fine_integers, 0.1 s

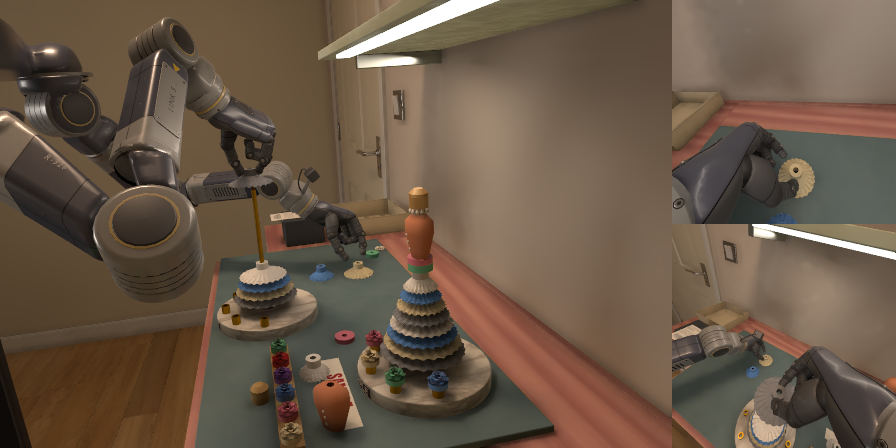R 423 9 1131, -7 42 -91, 98 17 0, 9, tips 16 29 124, 15 61 125, 7 44 66, -10 41 59, -21 41 53. L 625 172 897, 23 -44 -87, -89 -46 0, 20, tips 15 -22 124, 15 -72 126, 7 -43 74, -10 -40 66, -21 -39 59. Base. Camera 422 -805 1245, 16 95 -27, 98 -19 -7
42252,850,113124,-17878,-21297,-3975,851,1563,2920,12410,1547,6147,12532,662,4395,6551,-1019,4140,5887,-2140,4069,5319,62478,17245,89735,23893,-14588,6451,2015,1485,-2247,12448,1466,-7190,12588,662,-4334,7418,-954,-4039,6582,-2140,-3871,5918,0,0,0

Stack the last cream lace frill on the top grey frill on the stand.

42351,785,111866,-17876,-21298,-3990,0,1581,3403,12384,1607,5707,12420,657,4404,6578,-1034,4136,5898,-2086,4074,5319,62868,16539,88450,23967,-14485,6459,1990,1489,-2255,12449,1481,-7223,12580,658,-4346,7441,-957,-4053,6586,-2107,-3881,5850,0,-3,0
